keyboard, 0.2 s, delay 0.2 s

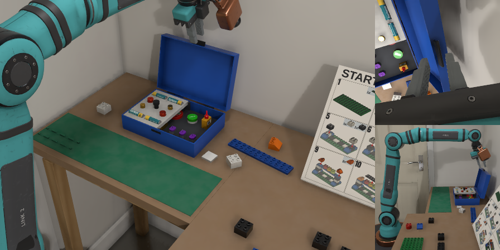R 23 550 1169, 16 95 25, 51 -30 80, 26. Camera 1582, 0 59 80, 100 0 0

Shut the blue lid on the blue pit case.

> f10 w4 z10
